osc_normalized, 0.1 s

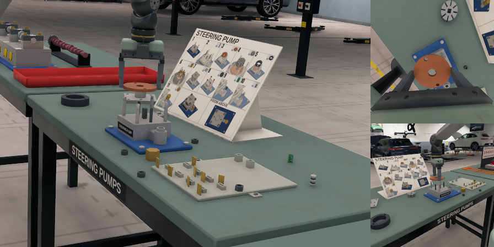R 557 64 138, 0 1 -100, 91 -41 0, 92. Base. Camera -196 -1389 460, 51 82 -25, 86 -51 7

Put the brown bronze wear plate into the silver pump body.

[0.004, -0.039, -0.071, 0.000, -0.001, 0.016, -0.48, 0.000, 0.000, 0.000]
